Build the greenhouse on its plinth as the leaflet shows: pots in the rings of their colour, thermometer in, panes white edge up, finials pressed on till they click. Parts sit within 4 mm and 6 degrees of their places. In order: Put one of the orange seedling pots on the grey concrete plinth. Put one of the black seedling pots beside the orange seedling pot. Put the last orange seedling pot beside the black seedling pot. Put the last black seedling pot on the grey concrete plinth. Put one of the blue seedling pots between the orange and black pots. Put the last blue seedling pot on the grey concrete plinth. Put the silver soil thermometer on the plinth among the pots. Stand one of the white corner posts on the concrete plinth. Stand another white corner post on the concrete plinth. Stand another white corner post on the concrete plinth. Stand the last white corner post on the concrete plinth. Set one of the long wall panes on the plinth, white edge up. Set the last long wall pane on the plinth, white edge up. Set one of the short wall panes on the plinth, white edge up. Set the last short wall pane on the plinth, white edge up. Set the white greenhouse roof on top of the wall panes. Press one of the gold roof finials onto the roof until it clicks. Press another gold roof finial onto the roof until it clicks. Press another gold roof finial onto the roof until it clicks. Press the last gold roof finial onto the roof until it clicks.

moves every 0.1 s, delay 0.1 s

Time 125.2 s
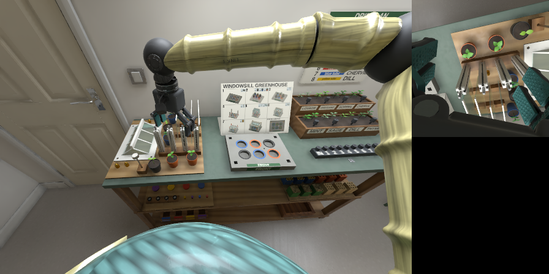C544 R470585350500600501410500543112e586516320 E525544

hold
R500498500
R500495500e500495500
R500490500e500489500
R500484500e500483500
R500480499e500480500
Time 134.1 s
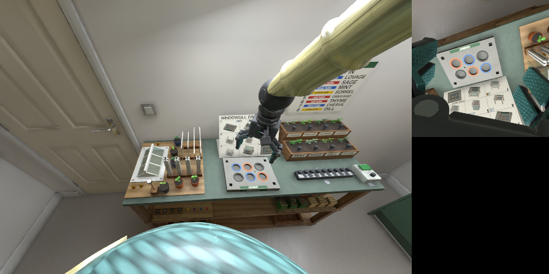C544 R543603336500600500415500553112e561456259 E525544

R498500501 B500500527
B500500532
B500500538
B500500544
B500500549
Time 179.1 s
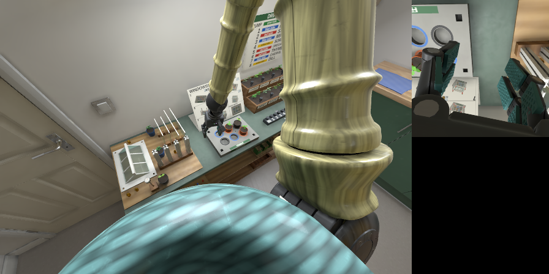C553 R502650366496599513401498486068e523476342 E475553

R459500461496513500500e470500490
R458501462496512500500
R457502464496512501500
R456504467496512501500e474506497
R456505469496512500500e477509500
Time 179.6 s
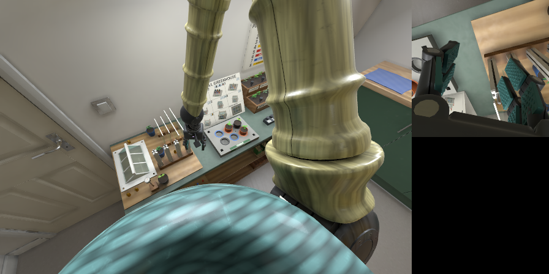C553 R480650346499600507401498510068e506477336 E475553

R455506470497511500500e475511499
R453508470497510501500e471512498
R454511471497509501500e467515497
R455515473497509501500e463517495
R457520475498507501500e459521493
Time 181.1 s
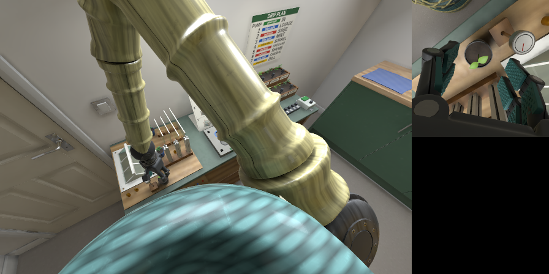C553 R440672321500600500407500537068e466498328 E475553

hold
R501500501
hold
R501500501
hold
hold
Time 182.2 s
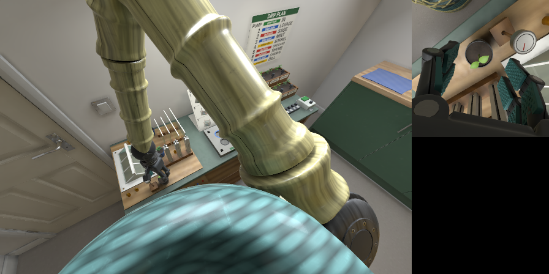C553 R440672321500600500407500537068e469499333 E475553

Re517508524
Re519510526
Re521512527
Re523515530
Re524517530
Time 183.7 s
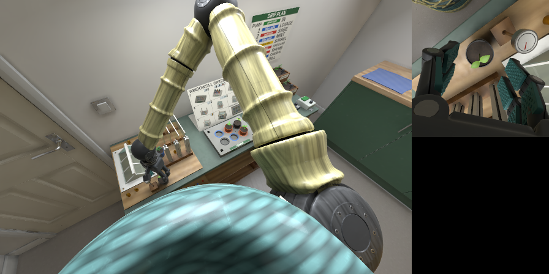C553 R440672321500600500407500537068e507531376 E475553

Re522533517
Re523534516
Re522535514
Re520536512
Re520535511
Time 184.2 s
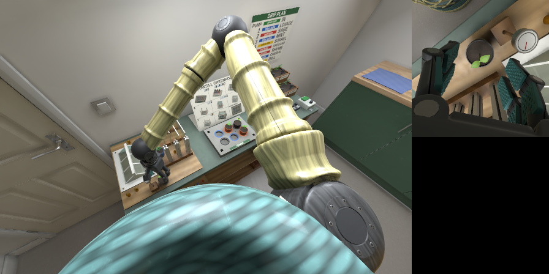C553 R440672321500600500407500537068e519549384 E475553

Re519536509
R500501499e519538508
Re517537506
Re517535505
R501508500e509529503
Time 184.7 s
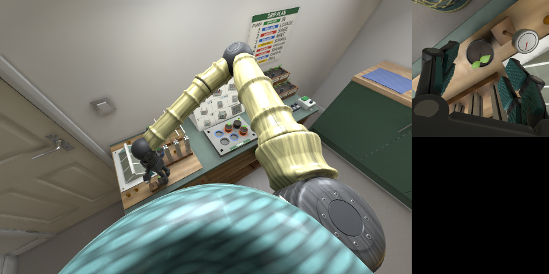C553 R440672321500600500407500537068e529569388 E475553

R502517500e503521501
R502527500
R501533500e496521499
R500528500e497520499
R500519499e497513499
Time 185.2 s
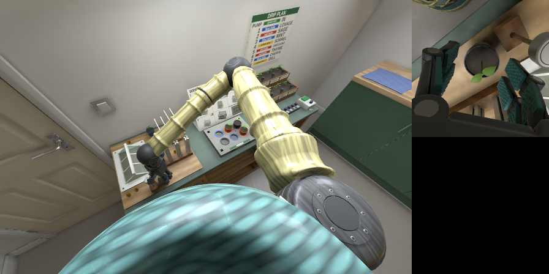C553 R441686322500600500407500537068e529580387 E475553

R500509499e498507499
hold
hold
R500500500500500500478
hold
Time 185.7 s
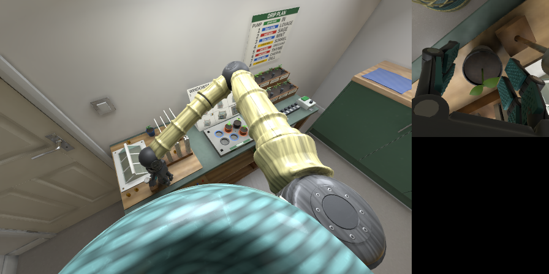C553 R440688321500600500407500537065e528582387 E475553

hold
hold
R500499500
R501492500500500499493
R503484501500500499504
R514478506500498500500e520484503
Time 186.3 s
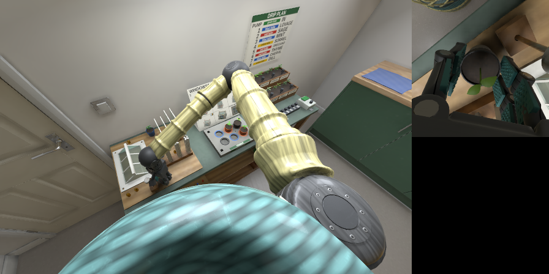C553 R441686321500600500407500537050e529579387 E475553

R529476511500496500500
R542478516500493500500e550479503
R548483519500491500500e558479501
R550487521500489500500e562482497
R550490523500488499500e563482494
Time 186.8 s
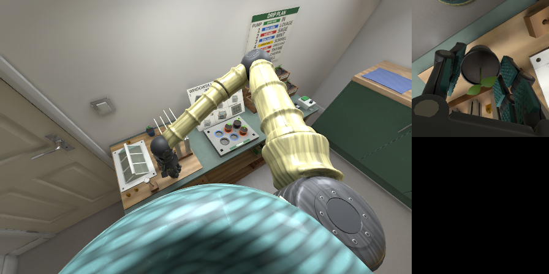C553 R460675329499600500403499526050e556568388 E475553

R550492525500486499500e563482490
R550493527500485499500e564484486
R550494529500485499500e565486482
R548494531500484499500e563489478
R545495533500484499500
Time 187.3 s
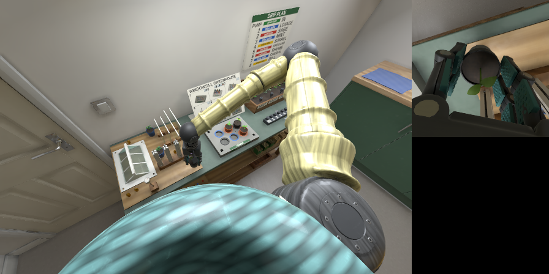C553 R486671343499600500400499499050e591561380 E475553

R544496535500484499500
R542497538501484499500e553496473
R541498540501485499500
R539499542501486499500
R538500543500487499500
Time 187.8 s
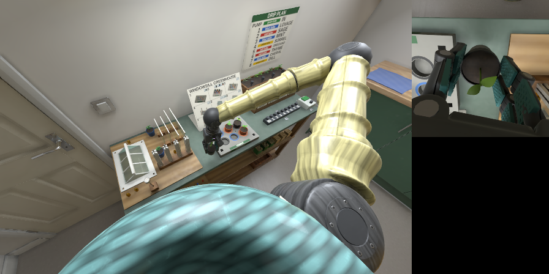C553 R509669363499600500404499471050e619558365 E475553

R536502544500488499500e531505478
R533505543501490499500
R528511536501493499500
R521516527501495500500
R512517515
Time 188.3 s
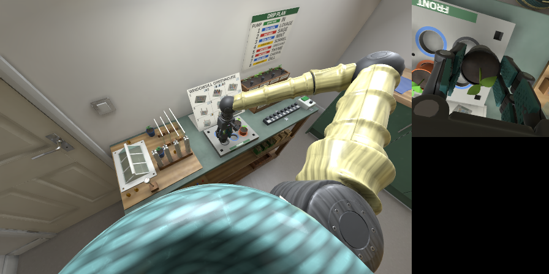C553 R526673384500600499411499454050e630561357 E475553

R504515506
R500509501
hold
R499499499
R499499499
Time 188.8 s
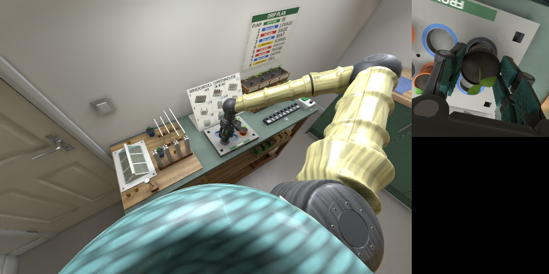C553 R529679387500600500412500453050e630562357 E475553

hold
hold
hold
R499499499
hold
hold
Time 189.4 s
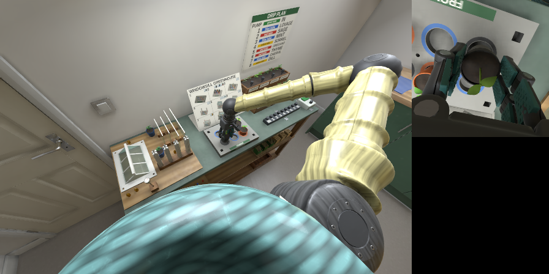C553 R528678387500600500412500453050e629562358 E475553

R499505500
R500510500
R501513500e496507503
R501512500e496506503
R500510499e496505503
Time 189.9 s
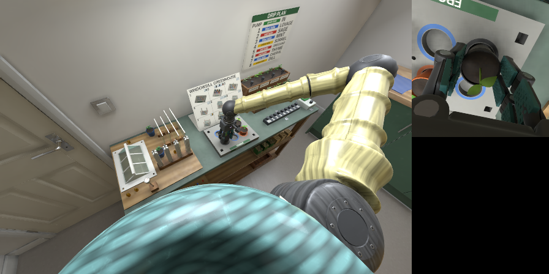C553 R529683387500600500412500453050e628564359 E475553

R499507499e496502503
Re497501502
R499500500
hold
hold
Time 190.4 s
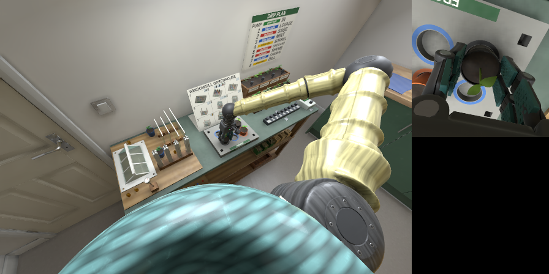C553 R528686387500600500412500453050e627565360 E475553

R500499500500500499510
R499499500500500499507
hold
hold
R500498499
R500490499
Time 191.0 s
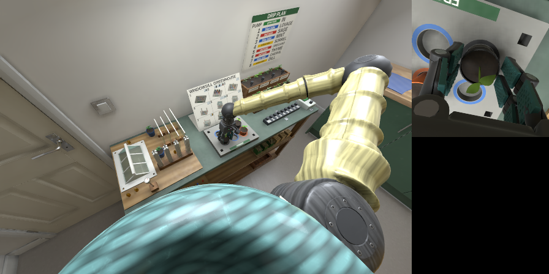C553 R528686387500600500412500453057e626564360 E475553

R500479500e509498492
R499465500
R497453499
R488448500500499500500
R477450501500498500500e494483503
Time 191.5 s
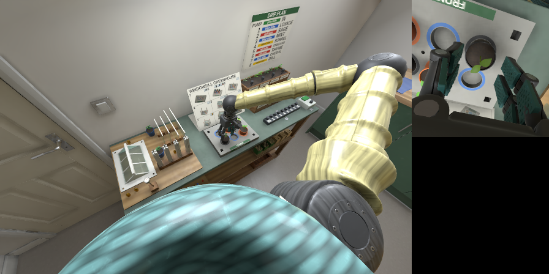C553 R528668387500600501412500453057e631559355 E475553

R465457502499496500500
R456465503499494500503
R449473503500492500500
R446479501500491500500e452482528
R445484498500489500500e452485526
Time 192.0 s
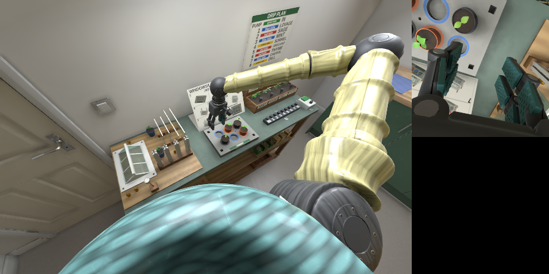C553 R507649388500600500417500444060e614548366 E475553

R444487496500488500500e449486525
R443490494500487500500e447487523
R443493492500487501500e447490520
R444495488500486501500e447494518
R445496486500486501500e447496516
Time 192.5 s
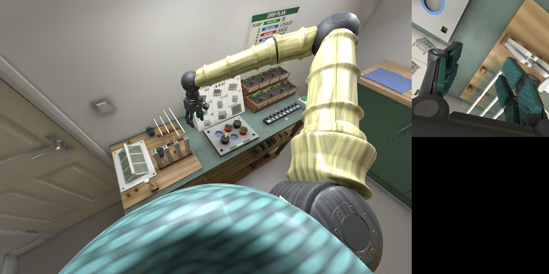C553 R477643385500600500433500426060e585541378 E475553

R446499482500487501500e447497513
R447503480500487501500e447499511
R448507478500488501500e447502509
R450511477500489501500e448507508
R453519475500491500500e448511507
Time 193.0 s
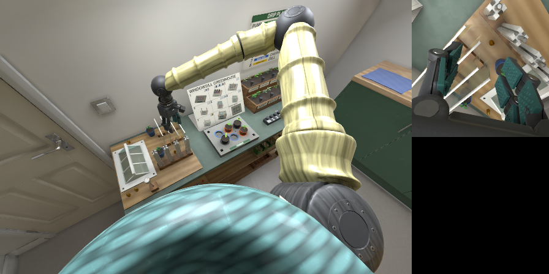C553 R448645375500600500452500412060e556542384 E475553

R457526477500492501500e450514505
R464536480500494501500e456521504
R472542484501496501500e462525503
R483542489e471524502
R492538495e483522502
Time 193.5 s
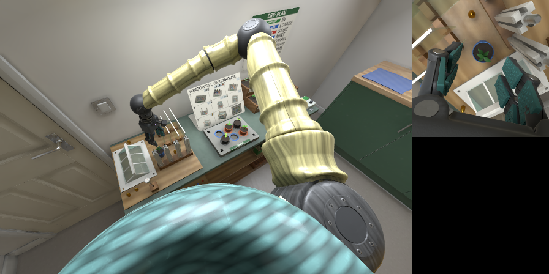C553 R429662365501600500463500407060e532552386 E475553

R498528498500500501500e493518502
R500518500
R501508500
hold
hold
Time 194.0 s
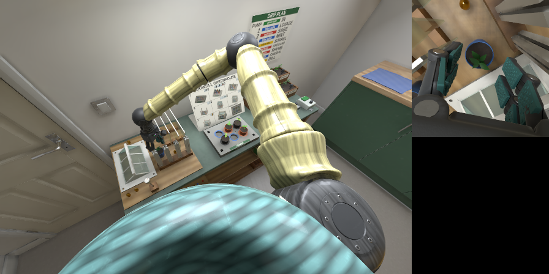C553 R427673364500600500463500407060e530558387 E475553

R500500500
R500502501
R498509502
R496517502
R496526502e493519501
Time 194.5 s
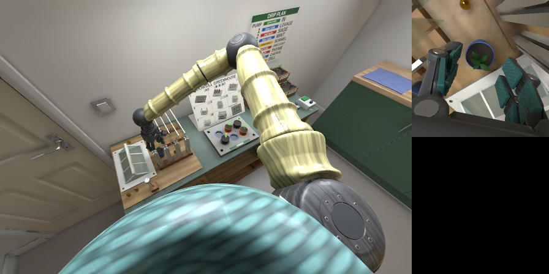C553 R427676364500600500463500407060e528560387 E475553

R499530501e494522501
R501526500
R500516500
R499507499
R499502498
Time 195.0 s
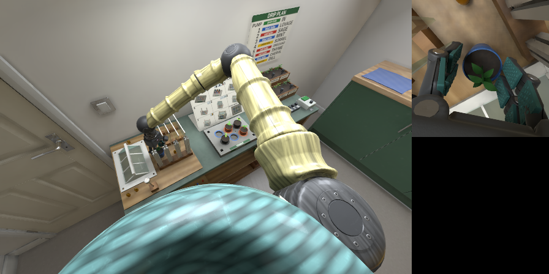C553 R426688365500600500463500407060e525567387 E475553

hold
R500500500500500500485
hold
hold
hold
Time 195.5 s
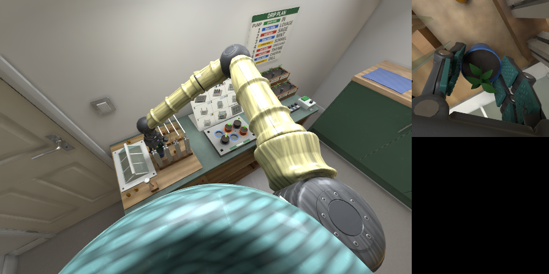C553 R426688365500600500463500407051e525567387 E475553

R500498499
R500491499500500500492
R500481500e505489500
R500467500e509483500
R500455501e511474499
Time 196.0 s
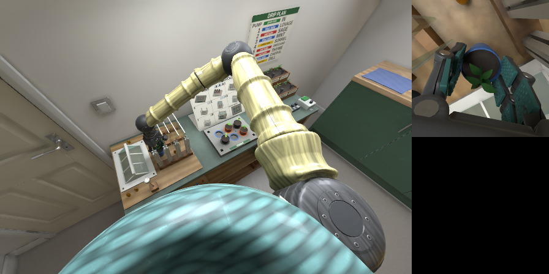C553 R426680365499600500463500407051e527562387 E475553

R501448501e513469498
R503446502e515469497
R509448505499501499500e521470497
R516451510499502499500e528472497
R527459516500503499500e537477497
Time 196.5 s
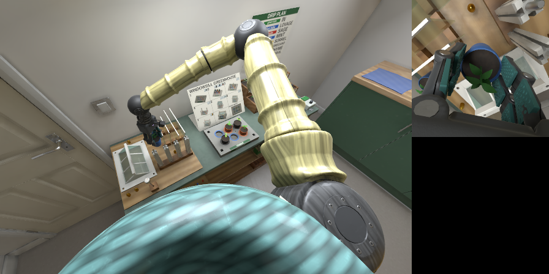C553 R430653367500600500462500408051e538546386 E475553

R536468520500505499500e544483497
R543479523499506500500e549489496
R546489524500507500500e550494495
R548499524500509499500e550501495
R549504523500509499500e548504494
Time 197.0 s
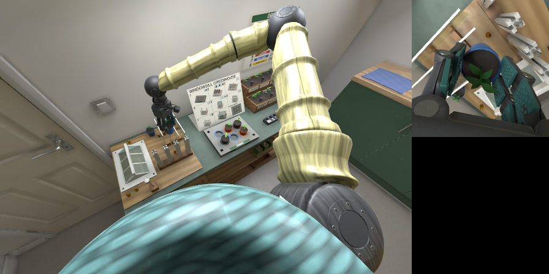C553 R452643379500600500451500413051e564541383 E475553

R549506522500510499500e548504492
R551507520500510499500e547506490
R551506518500511500500e548505487
R551506516500511500500e549505485
R551506514500511499500e547508484
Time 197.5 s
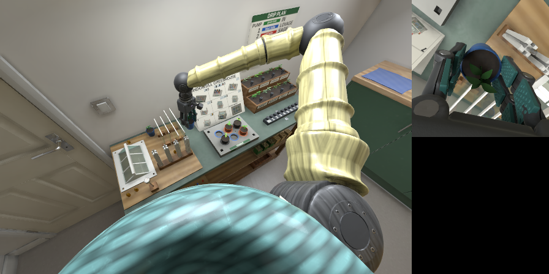C553 R480647389499600500435499424051e591544377 E475553

R551506512500511499500e547509482
R551506510500511499500e546509480
R553506508500510499500e547510477
R552506507500510499500e547512475
R552507505500510499500e546515473
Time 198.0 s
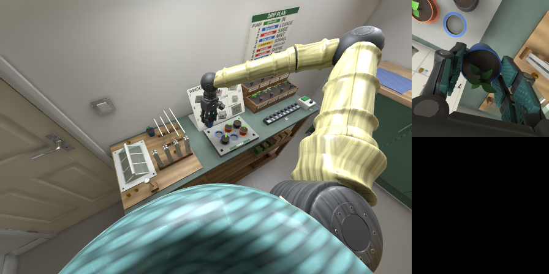C553 R508650395500600500421499438051e616550365 E475553

R552508504500509499500
R552511502500508499500
R550516501500507499500
R547523500500506499500
R539531501501504500500
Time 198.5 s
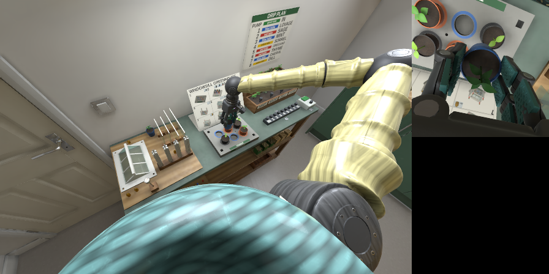C553 R535659396500600500413500450051e637559350 E475553

R531538500501503500500e515519486
R519538500e505513496
R509534499e498508503
R502524499e496505505
R500515499e495503505
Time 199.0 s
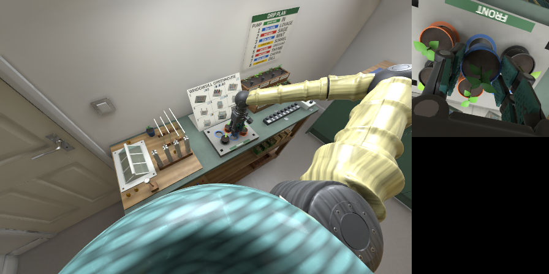C553 R545677396500600500412500452051e640566347 E475553

R499506499500500500500e497501503
Re499500501
hold
R499499500
R499500500
R499505500
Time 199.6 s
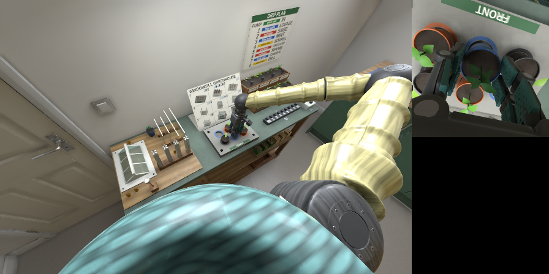C553 R544679396500600500412500452051e639566348 E475553

R499509501
R499512501
R499512500
R499510500
R500507499
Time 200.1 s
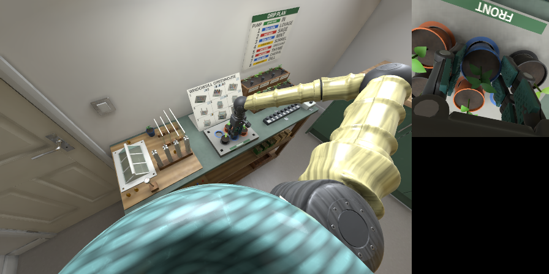C553 R544685397500600500412500453051e637566351 E475553

hold
R499500499
hold
hold
R499500500500500500510
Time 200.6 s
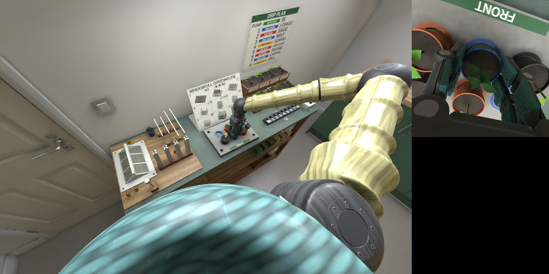C553 R544686397500600500412500452051e637566351 E475553

R500500500500500500507
hold
hold
R499499499
hold
hold
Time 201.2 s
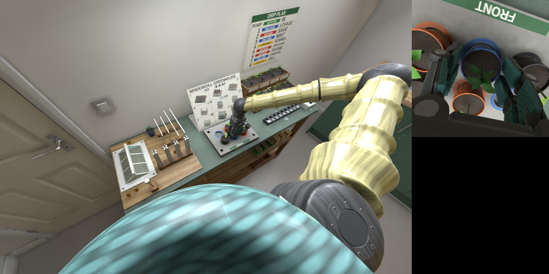C553 R544686397500600500412500452058e637566351 E475553

hold
R500490500
R499479500e508499492
R499468499e510497489
R498460500e511494488
R487459500500501499500e501491498
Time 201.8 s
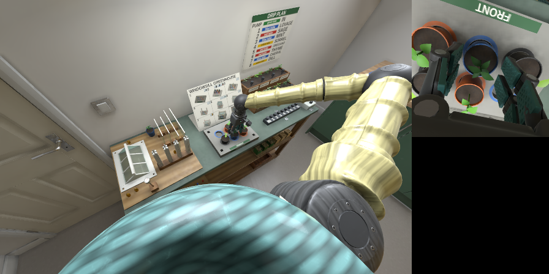C553 R544676397500600500412500452058e641565347 E475553

R475461501500503499500e490488509
R464463503501504500500
R458465502501506500500
R455467502501507500500
R453468502502508500503
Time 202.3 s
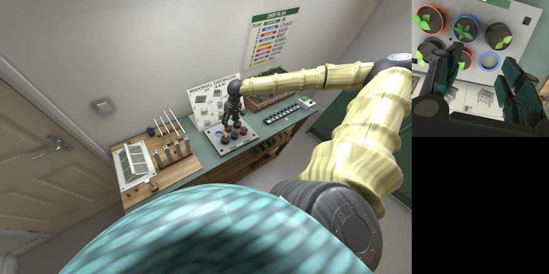C553 R528656398500600502409501459058e631556355 E475553

R451469502502509500503e464478524
R451470502502509500500e462479523
R450471503502510500500e461478522
R450472503502510500500e458478521
R450473502502511500500e457478519
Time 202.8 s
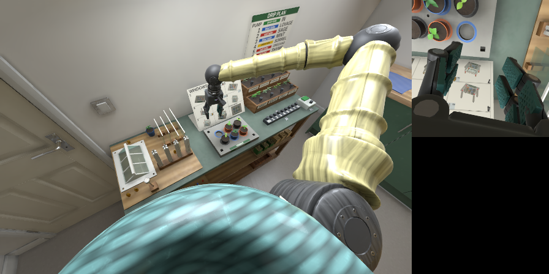C553 R502639399501600506403502476061e609543368 E475553

R451473502502511500500e458478516
R451473502503512501500e456479514
R450473502503512501500e455480512
R450473502503512500500e453481511
R450474502503512500500
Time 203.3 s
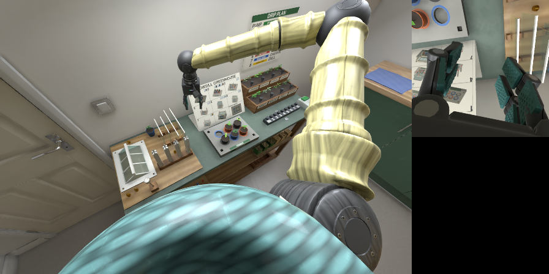C553 R476625400503599510400503498061e584532375 E475553

R450474502503512500500
R450473502503512501500e452482504
R450473502503512501500e453485503
R451475503503512500500e452486501
R451474503503511500500e450485498
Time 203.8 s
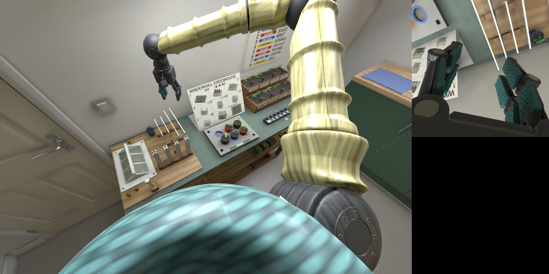C553 R449611402506599514402503521061e558522378 E475553

R450474502503510500500e451486496
R450474501503510500500e451487494
R450474501502509501500e451489493
R451474502502508501500e452491491
R452477503502508500500e452494490
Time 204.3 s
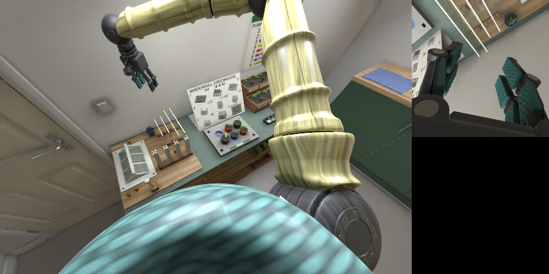C553 R423597403509598516408502539061e531516374 E475553

R456487502502507500500e454499492
R461500501502505501500e461504494
R473520501e472512499
R486537501501501500500e482519504
R495549501e490523508
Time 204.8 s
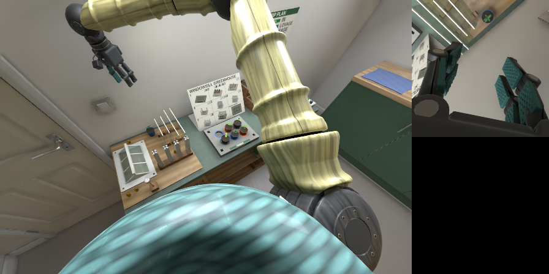C553 R403597404510598518412501548061e512520373 E475553

R499555501e494524509
R500556500e495524508
R500556499e494526508
R501556499e494527508
R501556499e493527507
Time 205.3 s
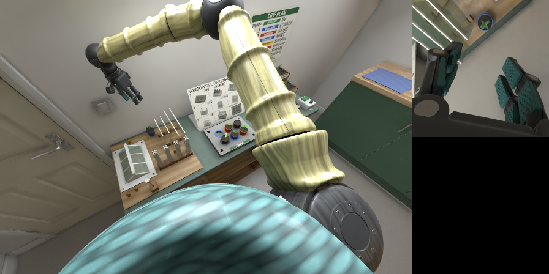C553 R402627405511598518412501548061e508534377 E475553

R501556500e492528506
R501555500e492529505
R500554500e491530504
R500553499e492529503
R500547499e492526502
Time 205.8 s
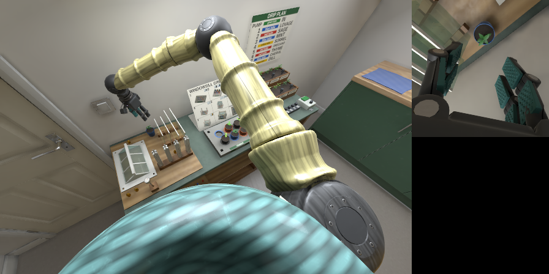C553 R402657405511598518412501548061e502550379 E475553

R501539499e494524502
R500527499
R499517499
R499507499
R500502499
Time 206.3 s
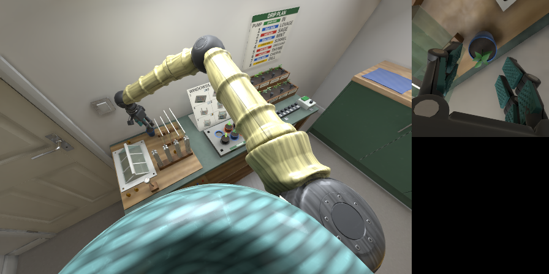C553 R402673404510598518412501548061e500558379 E475553

hold
hold
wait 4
R501500500
hold
hold
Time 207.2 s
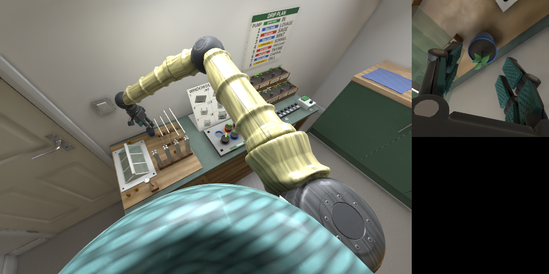C553 R402673404510598518412500548061e500558379 E475553

hold
R499508500
R498518500
R498528499501500500500e495520500
R499531500
